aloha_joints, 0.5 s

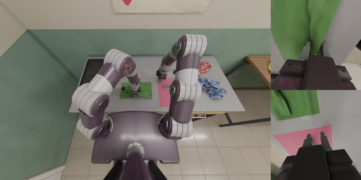R joints 4 45 -2 109 0 27 -93, 467 -217 884, 1 0 -100, 100 -1 1, 33. L joints -32 28 38 98 0 16 -58, 353 5 825, 1 -1 -100, -100 1 -1, 40. Torso joints 703. Base. Head 0 62. Camera 7 -1 1560, 47 0 -88, 0 -100 0
[-0.561, 0.483, 0.671, 1.704, 0.003, 0.272, -1.020, 0.42, 0.068, 0.790, -0.041, 1.905, -0.004, 0.474, -1.627, 0.35, 0.703, 0.000, 0.000, 0.000, 0.001, 1.083]

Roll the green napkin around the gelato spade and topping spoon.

[-0.551, 0.401, 0.637, 1.749, 0.003, 0.344, -1.030, 0.47, 0.068, 0.791, -0.041, 1.904, -0.004, 0.475, -1.627, 0.35, 0.703, 0.000, 0.000, 0.000, 0.001, 1.083]
